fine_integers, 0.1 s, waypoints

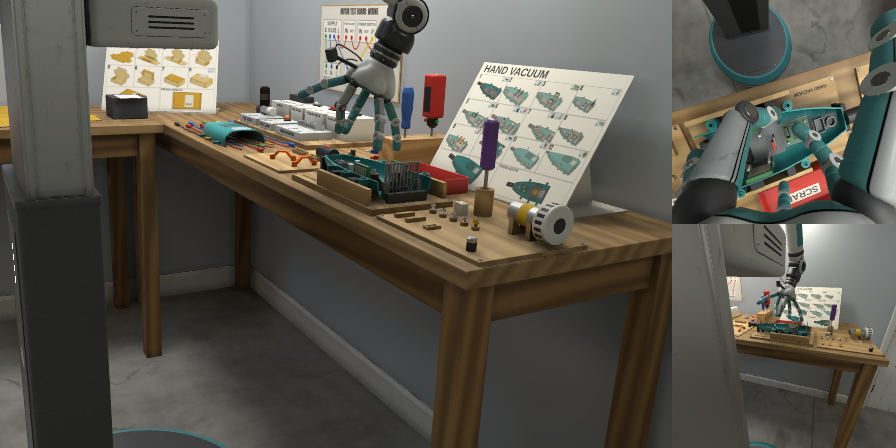R 470 2 984, -37 24 -90, 89 39 -26, 85, tips 0 -18 147, 112 -37 129, 11 15 146, -68 93 131, -110 -36 130. Base. Camera -221 -1229 1179, 46 84 -27, 88 -47 4
46987,154,98406,-15277,-22156,186,8502,0,-1826,14661,11152,-3658,12943,1066,1484,14643,-6759,9304,13076,-11047,-3609,12997,0,0,0

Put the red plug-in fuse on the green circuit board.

50102,-1103,97367,-12008,-26060,-379,8497,0,-1850,14670,11144,-3661,12950,1080,1486,14641,-6894,9442,12918,-11119,-3656,12938,4,-97,-1
